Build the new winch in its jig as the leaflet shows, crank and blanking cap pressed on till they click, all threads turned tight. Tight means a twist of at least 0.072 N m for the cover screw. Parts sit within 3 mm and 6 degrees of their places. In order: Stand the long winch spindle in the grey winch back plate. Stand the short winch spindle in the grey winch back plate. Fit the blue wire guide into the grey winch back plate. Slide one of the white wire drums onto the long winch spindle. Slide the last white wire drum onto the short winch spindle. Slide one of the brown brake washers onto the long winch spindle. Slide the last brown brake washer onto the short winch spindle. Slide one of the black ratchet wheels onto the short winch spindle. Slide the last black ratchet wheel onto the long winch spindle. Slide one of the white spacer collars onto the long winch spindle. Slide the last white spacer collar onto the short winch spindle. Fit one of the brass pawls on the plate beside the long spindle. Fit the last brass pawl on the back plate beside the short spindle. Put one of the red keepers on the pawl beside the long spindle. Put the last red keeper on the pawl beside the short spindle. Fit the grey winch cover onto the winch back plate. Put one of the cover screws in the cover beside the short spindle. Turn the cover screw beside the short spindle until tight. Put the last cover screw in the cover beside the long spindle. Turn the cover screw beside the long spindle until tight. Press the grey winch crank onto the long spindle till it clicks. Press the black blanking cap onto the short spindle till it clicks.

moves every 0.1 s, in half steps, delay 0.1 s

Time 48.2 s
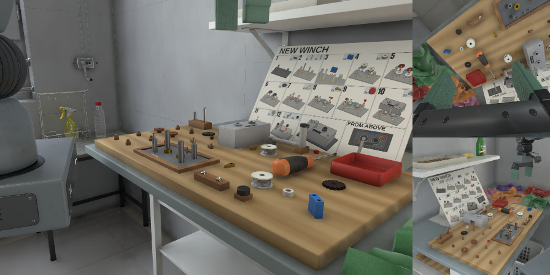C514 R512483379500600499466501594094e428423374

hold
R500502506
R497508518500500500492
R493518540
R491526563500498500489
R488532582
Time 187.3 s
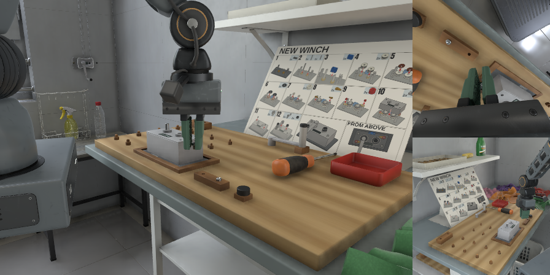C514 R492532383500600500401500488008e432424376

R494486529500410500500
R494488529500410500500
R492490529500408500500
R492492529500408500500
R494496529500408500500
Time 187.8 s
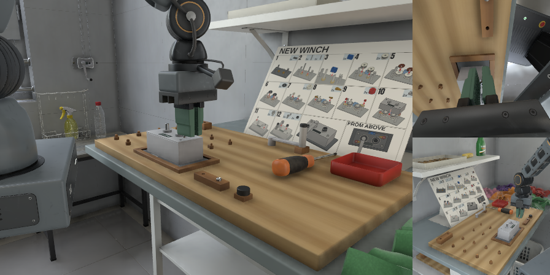C514 R490529391500600499445500416008e429423378

R496502528500414500500
R495508520501436502500
R495510512500460500500
R499506504502482499500
hold
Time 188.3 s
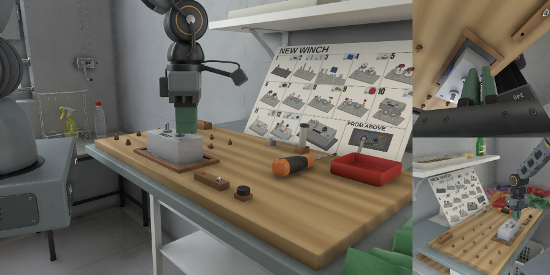C514 R489530396500600499502499400008e429423379

R500500500500500500500
hold
hold
hold
R500504500501500502500
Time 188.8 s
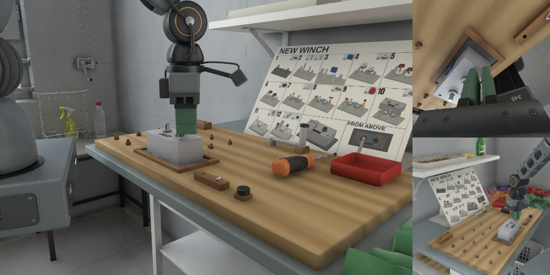C514 R489530396500600500503500400008e429423379

R502506499
R502508499
R500508500
R500508500
R500508500
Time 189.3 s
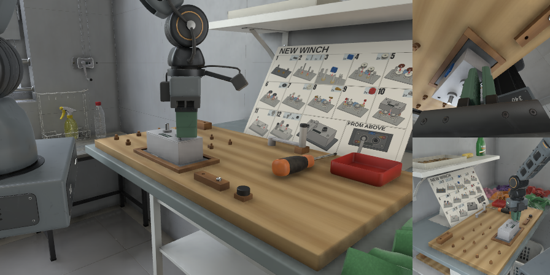C514 R489532396499600500503500400008e431424380

hold
hold
R498500494500548500500
R497500490500596500500
R495500489500614500500
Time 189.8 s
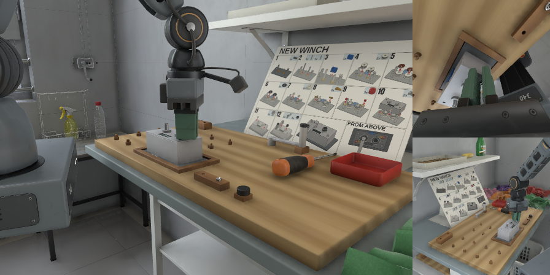C514 R489533395500600500467500405008e431424379

R493500491500612500500
R491500492500614500500
R490500495500612500500
R489500499500612500500
R490500501500614500500
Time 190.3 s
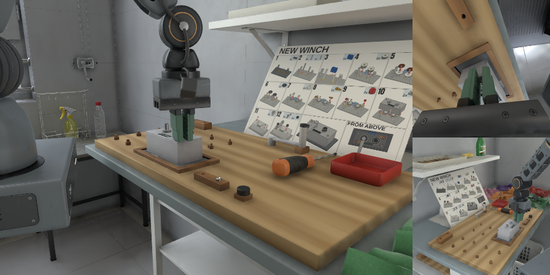C514 R487533393500600500401500483008e429423378

R488500503501614502500
R489498505501614502500
R492498509500612500500
R493500510500612500500
R495500512502614499500
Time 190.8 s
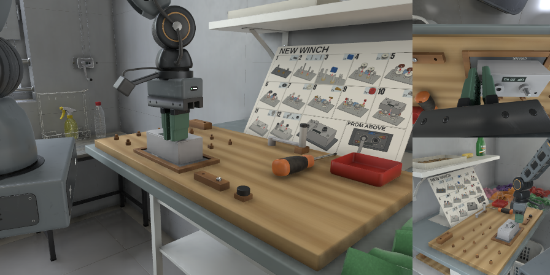C514 R483533394500600499438501578008e427422378

R497500511502614499500
R501500512500614500500
R503500512500604500510
R504500507502566499506
R502500501502524499500
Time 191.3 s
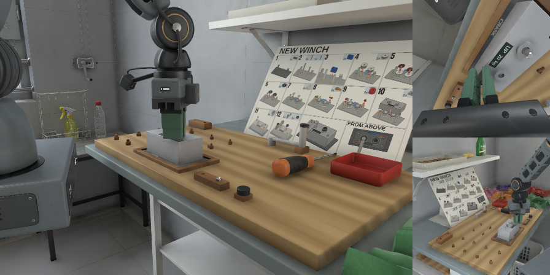C514 R483533397500600500525500597008e427422379

hold
R502500499
hold
R500500500500494500500
R499500496500460500500
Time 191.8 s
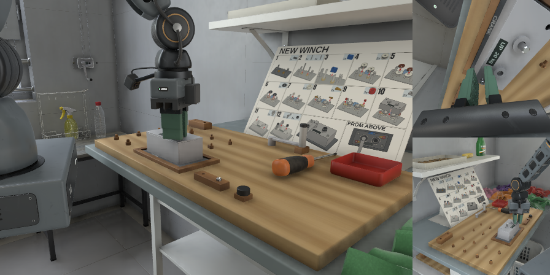C514 R483533397500600500526500597014e427422379

R500500492500426500500
R502498491500412500500
R502498491500408500500
R504500491500408500500
R504500493500414500486
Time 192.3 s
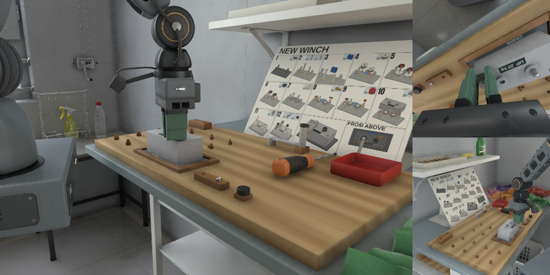C514 R484533395500600500449500586014e427422378

R503500495500446500500
R501500498
hold
hold
hold
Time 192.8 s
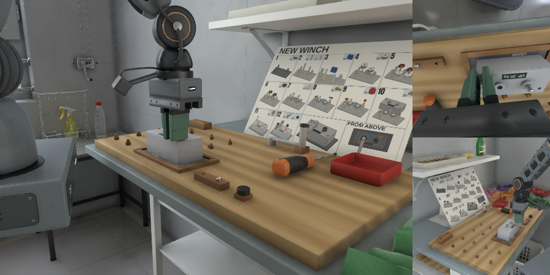C514 R484533394500600500430500571008e427422378

R501500502499506498500
R499500504500538500500
R496500507500574500500
R496500509500590500500
R498500509500592500500
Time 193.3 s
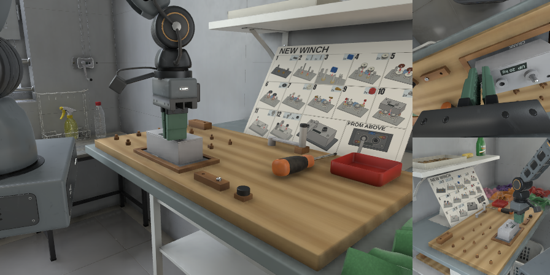C514 R483533395500600499469501595007e427422379

R501500510500592500500
R501500510502586499510
R502500506502552499507
R501500502500518500500
hold
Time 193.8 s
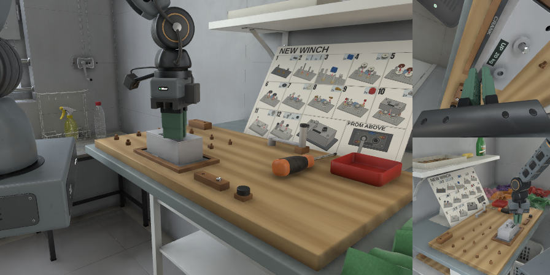C514 R483533397500600500527500596007e427422379

hold
hold
R499502498500492500500
R500500494500452500500
R500500492500410500500
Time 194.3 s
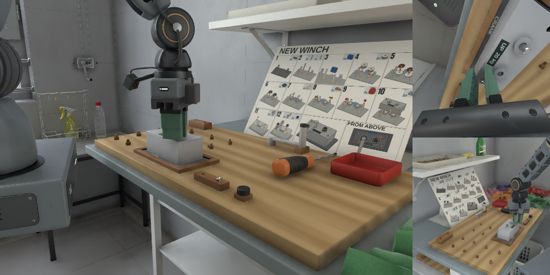C514 R483533397500600500512500599014e427422379

R501500489500390500500
R505500488500386500500
R507500490500386500500
R508500491500386500500
R509500493500388500500
